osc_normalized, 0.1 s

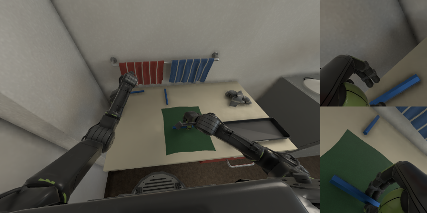R 385 -187 819, 1 1 -100, 100 -1 1, 11, tips 14 31 124, 23 57 125, 7 57 125, -10 43 56, -22 42 51. L 585 202 831, 0 0 -100, -16 -99 0, 34, tips 15 -22 125, 24 -71 125, 7 -71 125, -10 -40 66, -21 -39 60. Base. Head -6 50. Camera 99 -9 1357, 63 -6 -77, -10 -100 0

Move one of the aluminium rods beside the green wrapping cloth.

[0.000, 0.000, 0.000, 0.000, 0.000, 0.000, 1.00, 0.000, 0.000, 0.000, 0.000, 0.000, 0.000, 0.000, 0.000, 0.000, 0.000, 0.000, 0.000, 0.000, 0.000, 0.000, 0.000, 0.000, 0.000, 0.000, 0.000, 0.000, 0.29, 0.000, 0.000, 0.000, 0.000, 0.000, 0.000, 0.000, 0.000, 0.000, 0.000, 0.000, 0.000, 0.000, 0.000, 0.000, 0.000, 0.000, 0.000, 0.000, 0.000]
